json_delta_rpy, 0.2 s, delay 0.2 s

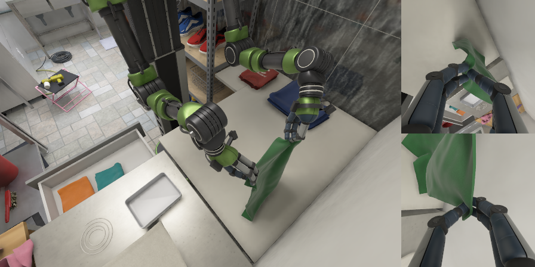R 675 -146 1184, 73 37 -57, 51 26 82, 0, tips 0 -6 146, 12 5 147, -12 6 148. L 659 62 1186, 15 -22 -97, 73 -64 25, 0, tips 0 7 145, 12 -7 146, -12 -5 146. Base. Camera 757 -376 1710, -46 33 -82, 61 80 -2

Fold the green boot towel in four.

{"right": {"position": {"x": -27.3, "y": 8.1, "z": -0.1}, "rotation": {"roll": 0.1, "pitch": -0.4, "yaw": 0.6}}, "left": {"position": {"x": -22.9, "y": 9.7, "z": -0.6}, "rotation": {"roll": -1.3, "pitch": -0.1, "yaw": 0.7}}}
